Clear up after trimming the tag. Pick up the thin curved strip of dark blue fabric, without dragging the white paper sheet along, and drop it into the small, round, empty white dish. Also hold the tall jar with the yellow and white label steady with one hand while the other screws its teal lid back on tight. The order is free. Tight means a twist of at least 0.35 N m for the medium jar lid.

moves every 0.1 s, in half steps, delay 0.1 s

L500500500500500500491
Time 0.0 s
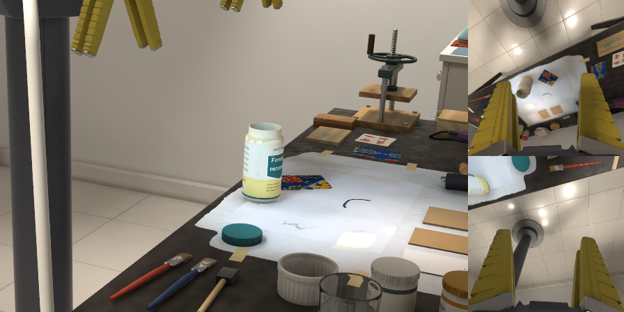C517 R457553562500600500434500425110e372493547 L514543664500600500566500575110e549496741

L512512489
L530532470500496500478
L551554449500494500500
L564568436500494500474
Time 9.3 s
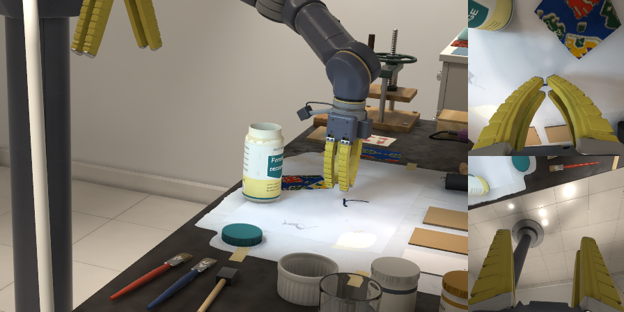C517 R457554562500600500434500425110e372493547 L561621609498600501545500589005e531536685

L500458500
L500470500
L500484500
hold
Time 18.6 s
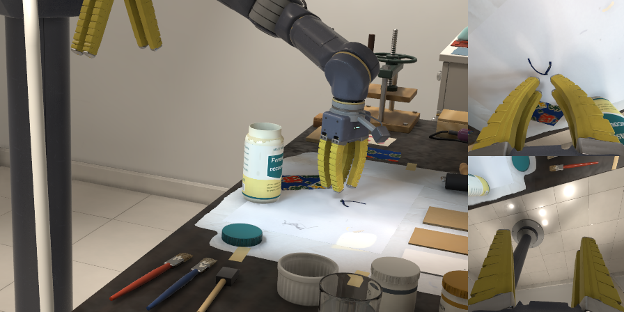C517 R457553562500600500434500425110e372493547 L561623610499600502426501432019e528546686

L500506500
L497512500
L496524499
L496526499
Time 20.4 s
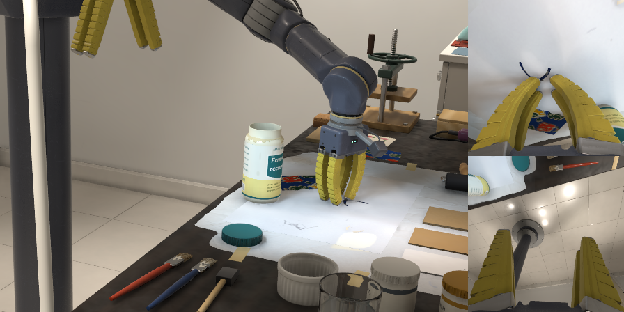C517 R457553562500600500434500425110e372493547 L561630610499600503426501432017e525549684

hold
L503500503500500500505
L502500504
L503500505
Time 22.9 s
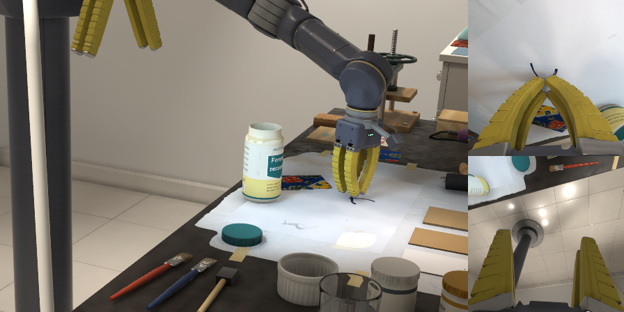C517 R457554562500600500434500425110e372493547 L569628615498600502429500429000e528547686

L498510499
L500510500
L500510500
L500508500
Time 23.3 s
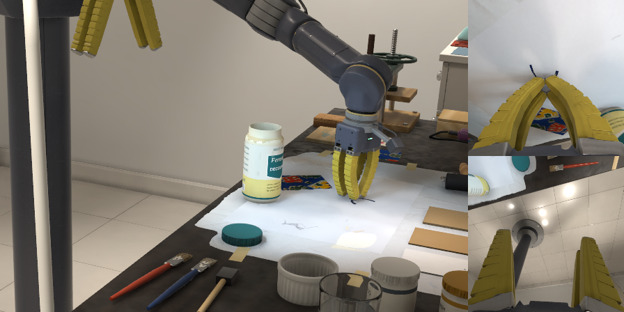C517 R457554562500600500434500425110e372493547 L569630615498600502429500429000e527547685

L500506500
hold
hold
L500502500500500500510
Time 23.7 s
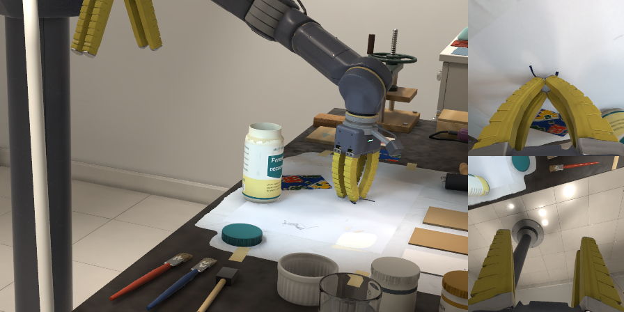C517 R457553562500600500434500425110e372493547 L569630615498600502429500429000e526548684

L500500500500500500508
hold
L500500500500500500511
L500500500
L500500500
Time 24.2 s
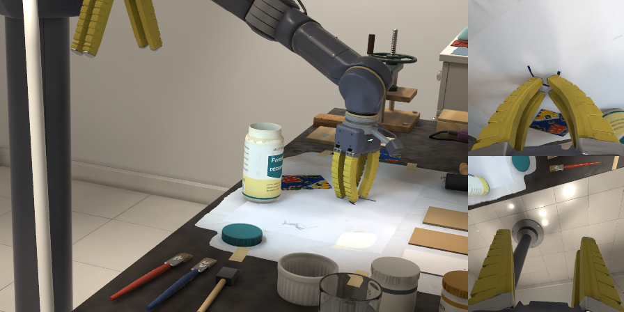C517 R457553562500600500434500425110e372493547 L569630615498600502429500429006e526548685

hold
L500500500500500500504
hold
hold
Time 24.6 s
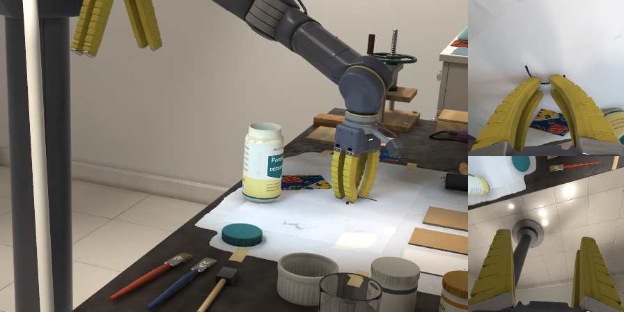C517 R456553562500600500434500425110e372493547 L569630615498600502429500429016e526548685

hold
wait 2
L500500500500500500503
hold
hold
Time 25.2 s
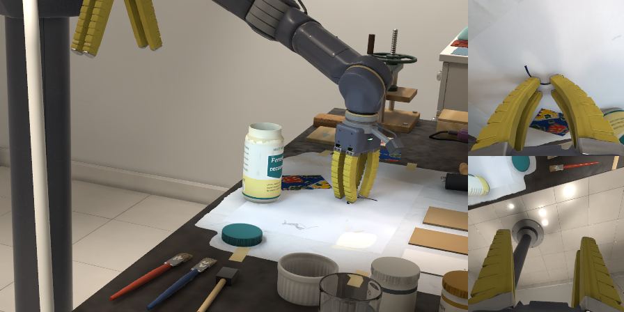C517 R457554562500600500434500425110e372493547 L569630615498600502429500429017e527548685

hold
hold
L500502500502500501497
L499498502
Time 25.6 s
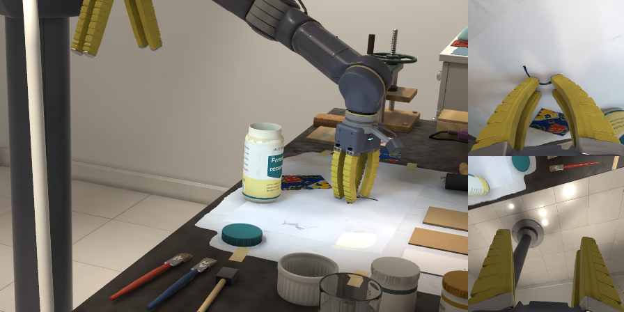C517 R457553562500600500434500425110e372493547 L569630615498600502429500429020e527548685

L499492502
L496480502
L489464504
L488464505
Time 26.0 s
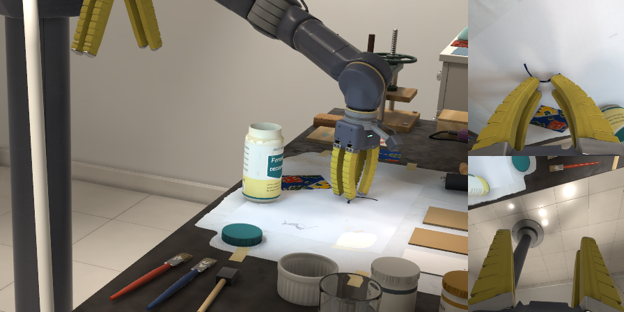C517 R457554562500600500434500425110e372493547 L568627615498600502429500429019e527547686

hold
L497496500500500500500
hold
hold
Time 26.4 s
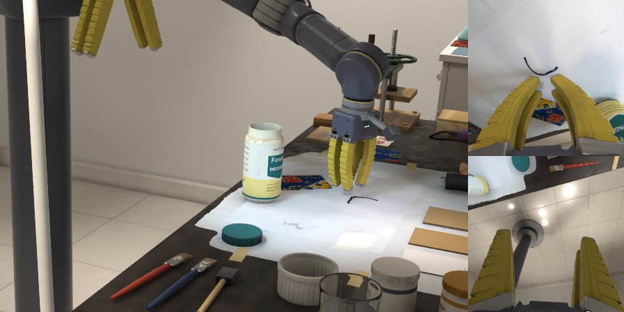C517 R457554562500600500434500425110e372493547 L566623616498600502429500429019e530545690

hold
L500506500500498500494
L500512500500494500500
L498518499500490500500
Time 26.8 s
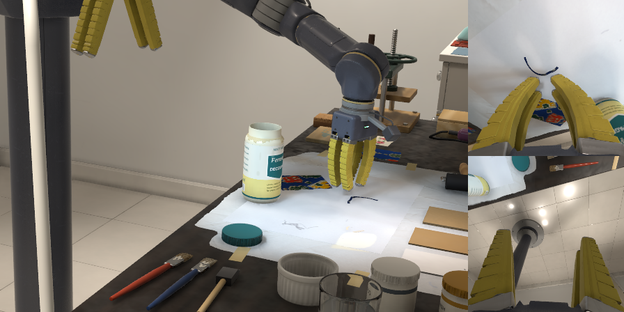C517 R457553562500600500434500425110e372493547 L566624616498600502430500429019e530545690

L498518496500488500500
L500516497500490500500
L500514500
L500512500
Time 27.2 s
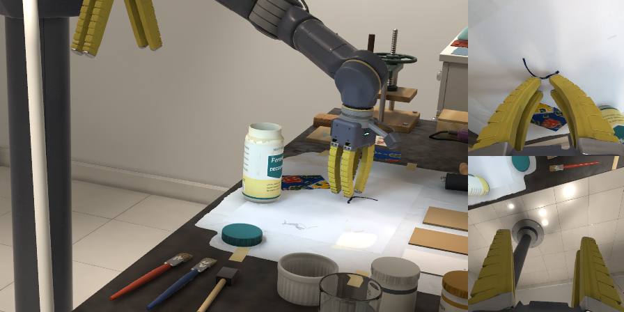C517 R457554562500600500434500425110e372493547 L566627615498600502435500424015e528547688

L500512500
L500508500
L500506500
L500504500500500500497
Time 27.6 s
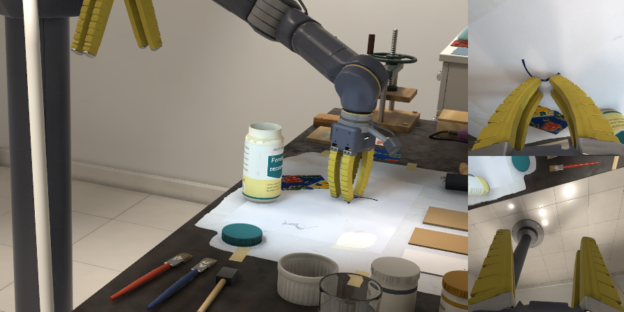C517 R457553562500600500434500425110e372493547 L566630615498600502435500424015e528548687

hold
hold
hold
L500502500500500500496
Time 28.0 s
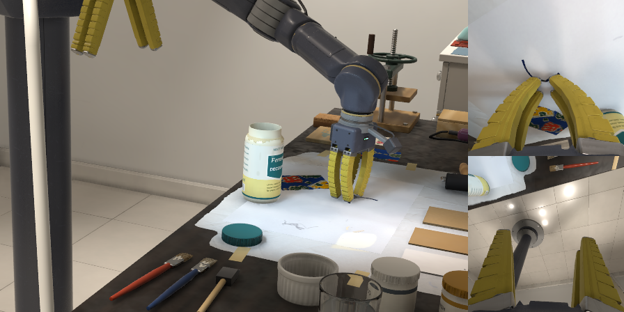C517 R457553562500600500434500425110e372493547 L566630615498600502435500424013e527548687

L500502500500500500490
L500502500500500500505
L500500500500500500508
hold
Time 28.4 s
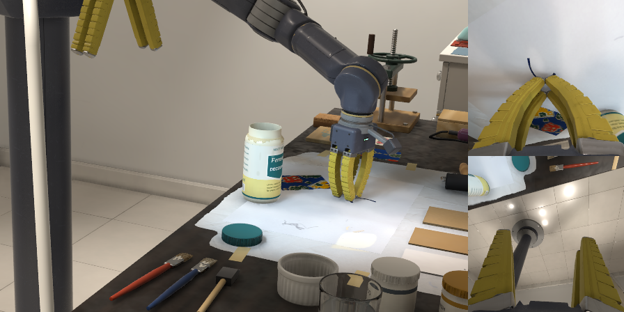C517 R457554562500600500434500425110e372493547 L566630615498600502435500424000e527548687

hold
hold
hold
L500504500
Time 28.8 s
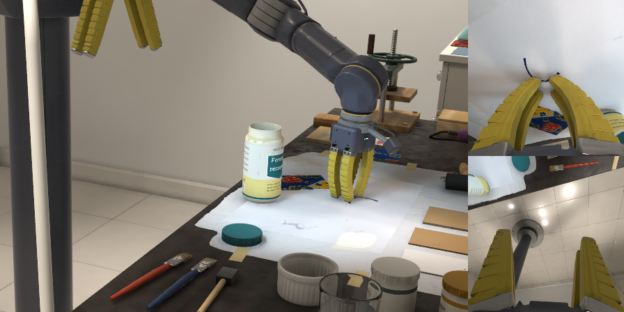C517 R457553562500600500434500425110e372493547 L566630615498600502435500424014e527548687

L500504500500500500493
L500504500500500500493
L500504500
hold
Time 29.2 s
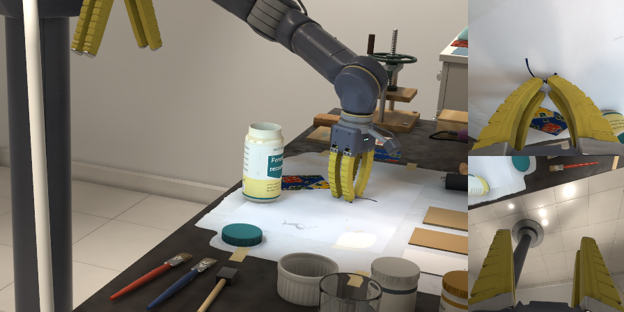C517 R457553562500600500434500425110e372493547 L566630615498600502435500424005e527548687

hold
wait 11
L500500500
hold
hold
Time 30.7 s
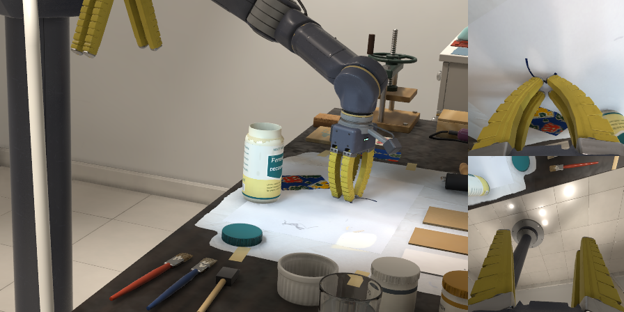C517 R457553562500600500434500425110e372493547 L566630615498600502435500424006e527548687

hold
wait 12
L500500500500500500503
hold
hold
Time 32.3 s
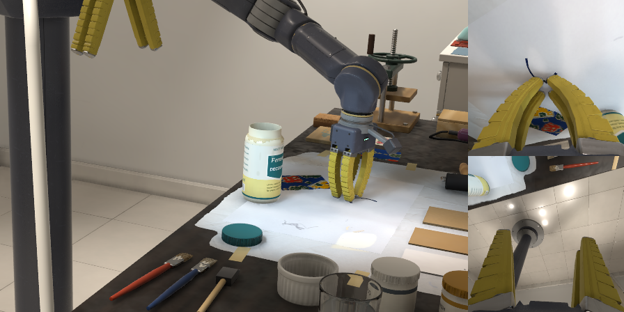C517 R457553562500600500434500425110e372493547 L566630615498600502435500424006e527548687

L500502500
L500502500500500500495
L499502502500500500495
L499502502500500500495
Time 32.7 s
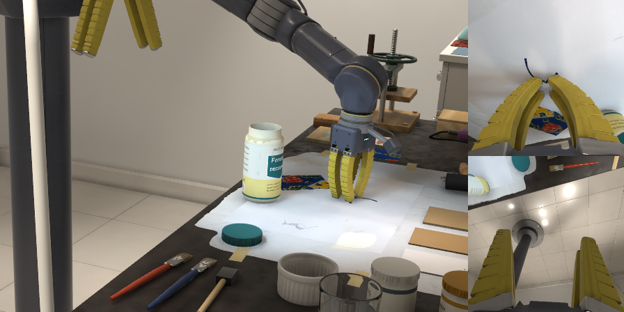C517 R457553562500600500434500425110e372493547 L566630615498600502435500424009e527548687

hold
L500502500
hold
hold
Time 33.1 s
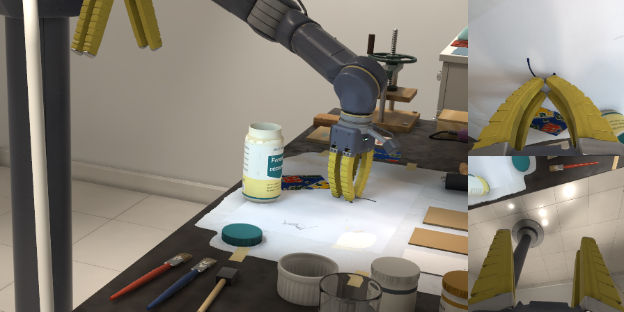C517 R457554562500600500434500425110e372493547 L566630615498600502435500424001e527549687

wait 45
L500502500
hold
hold
hold
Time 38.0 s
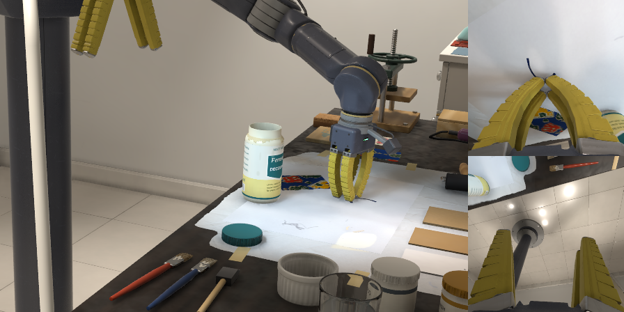C517 R457553562500600500434500425110e372493547 L566630615498600502435500424001e527549687

L500500500
L500498500
hold
L500498500
L500496500
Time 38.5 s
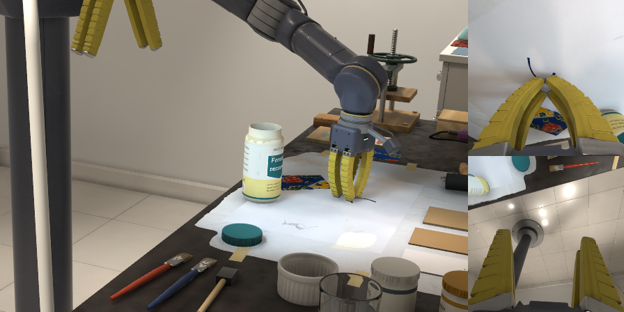C517 R457554562500600500434500425110e372493547 L566630615498600502435500424001e527549687

L500492500
L500488500
L500484500
L500478500
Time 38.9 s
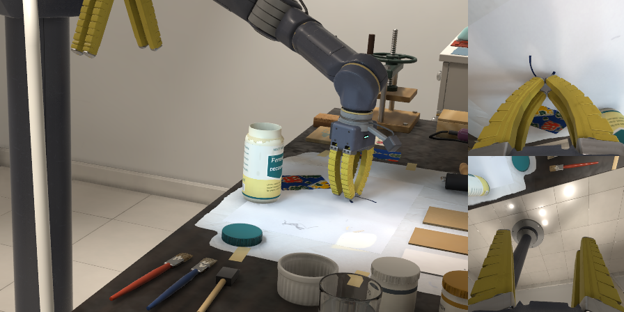C517 R457554562500600500434500425110e372493547 L566629615498600502435500424001e528548688

L500470500e508492509
L502460501500500500495
L500454500
L500452500
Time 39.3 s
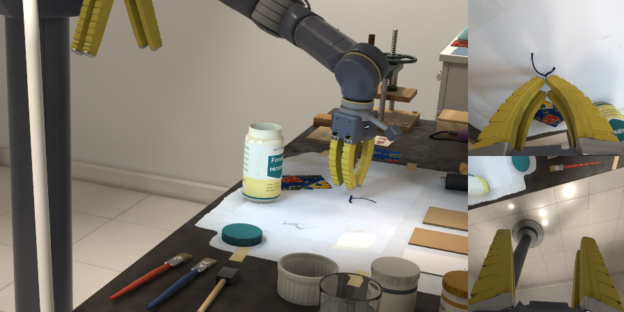C517 R457554562500600500434500425110e372493547 L566623615498600502435500424001e530546690

L500456500
L500466500
L500474500
hold
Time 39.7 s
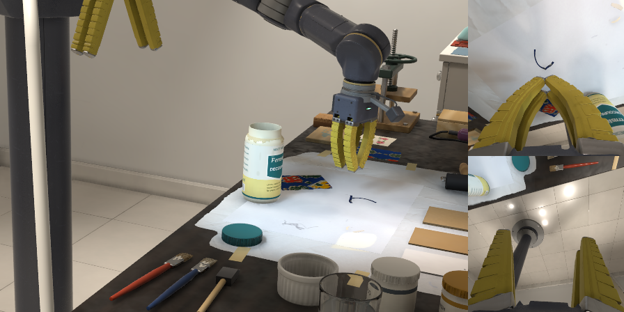C517 R457553562500600500434500425110e372493547 L566614615498600502435500424000e533542693

hold
hold
L504502495484504497510
L509504492468506491508
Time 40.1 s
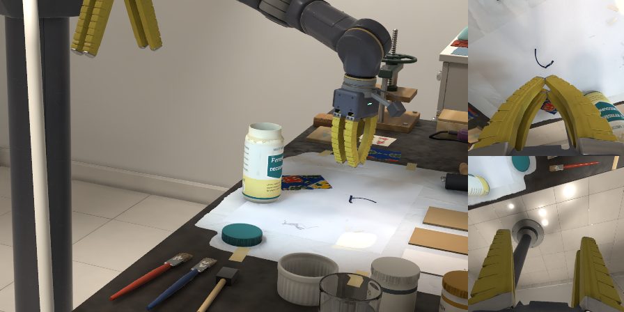C517 R457554562500600500434500425110e372493547 L566612615498600502435500424000e534541693

L515508492453510487500
L516508487445512485500
L517508486440512484500
L519506487437512481500
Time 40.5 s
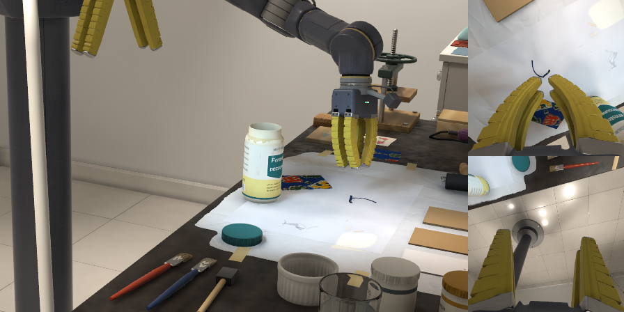C517 R457554562500600500434500425110e372493547 L569613613505596474430485430011e536550709

L518506484437512481500
L517506486437510479500
L516504487438508477500
L515502492440506476500
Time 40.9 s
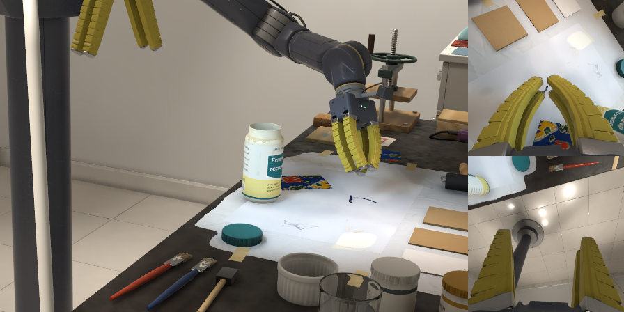C517 R457554562500600500434500425110e372493547 L572614610513576436422468446007e530564727

L511496499440500476500
L506490508441494474500e427582541
L500482521447486476500e424578538
L495478527454482480500e422572531
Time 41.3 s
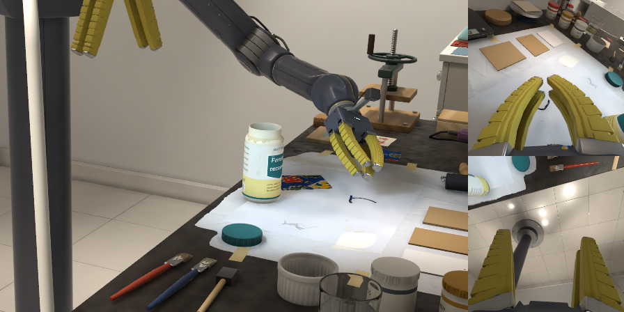C517 R457554562500600500434500425110e372493547 L574614610522542412415463462007e519579737

L490478531462480484500e415570520
L488484527474478484500e411568506
L485488521484474484500e400570489
L485488518490472484500
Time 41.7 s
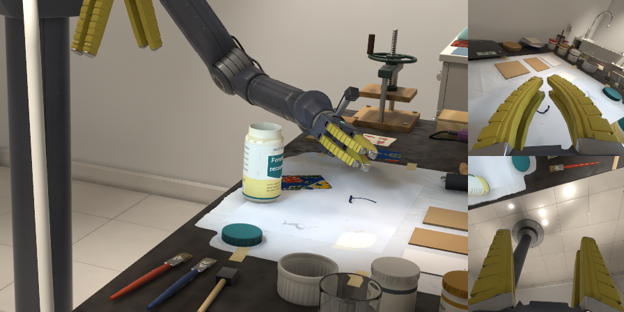C517 R457554562500600500434500425110e372493547 L573610615537515408416464460007e503593741

L485500508502474486500
L494512498516476490500e366558398
L496522489524476494500e374538376
L497526487525478495500e388520375
